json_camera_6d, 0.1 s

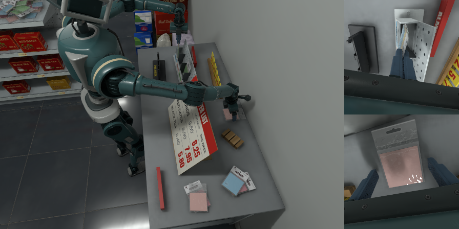R 352 -15 1179, 25 53 81, 10 82 -56, 98. L 43 -487 1328, 0 58 82, 100 7 -4, 1. Base. Camera 993, 0 -57 -82
{"right": {"position": [0.352, -0.015, 1.179], "rotation": [0.963, -0.222, -0.154, 0.099, 0.821, -0.562], "gripper": 0.098}, "left": {"position": [0.043, -0.487, 1.328], "rotation": [0.081, -0.814, 0.575, 0.997, 0.069, -0.043], "gripper": 0.001}, "base": [0.000, 0.000, 0.000]}

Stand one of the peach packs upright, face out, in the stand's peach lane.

{"right": {"position": [0.352, -0.009, 1.188], "rotation": [0.962, -0.223, -0.156, 0.099, 0.821, -0.562], "gripper": 0.098}, "left": {"position": [0.054, -0.482, 1.339], "rotation": [-0.033, -0.817, 0.576, 0.999, -0.025, 0.022], "gripper": 0.000}, "base": [0.000, 0.000, 0.000]}
